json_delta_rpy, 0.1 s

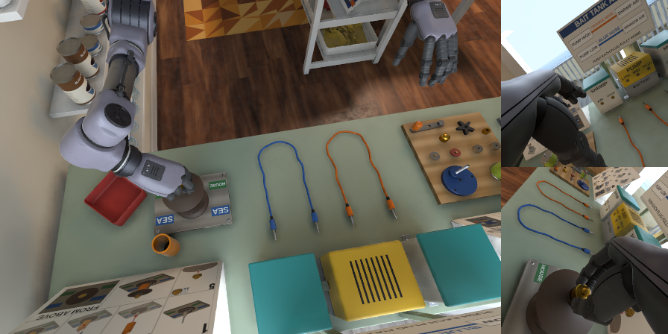R 516 -328 153, 0 -1 -100, 37 93 -1, 17, tips 16 30 124, 22 62 125, 5 63 125, -12 43 56, -28 40 51. L 395 265 267, 38 -9 -92, -92 -2 -38, 96, tips 15 12 123, 26 -105 124, 5 -106 125, -16 -106 122, -40 -102 103. Base. Camera 779 -176 740, -42 5 -91, 19 98 -4

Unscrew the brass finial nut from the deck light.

{"right": {"position": {"x": -0.3, "y": -0.7, "z": 0.0}, "rotation": {"roll": 0.0, "pitch": 0.0, "yaw": 11.8}, "grip": 0.02}}
